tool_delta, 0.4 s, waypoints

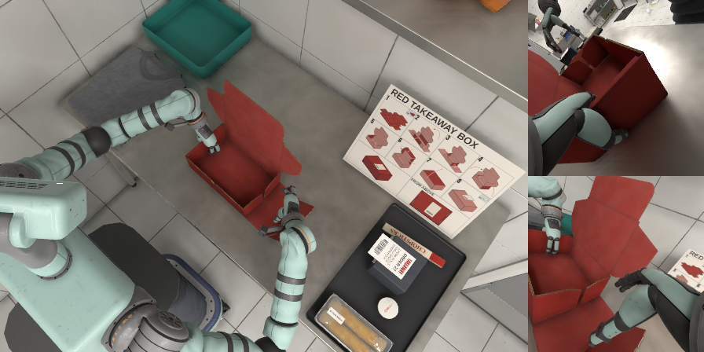R 59 1067 369, -28 92 27, 29 -18 94, 78, tips 12 -6 104, 18 85 105, 4 84 105. L -173 1169 604, -6 100 6, -76 -9 65, 4, tips 13 -31 103, 18 -47 104, 3 -49 103. Base. Camera 1185, 1 92 40, 100 -1 0

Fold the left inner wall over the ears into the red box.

R473485496499517529501t500499500i500500500m500501500 L500499505500500500496t503481492i499511495m500502499 B500500500
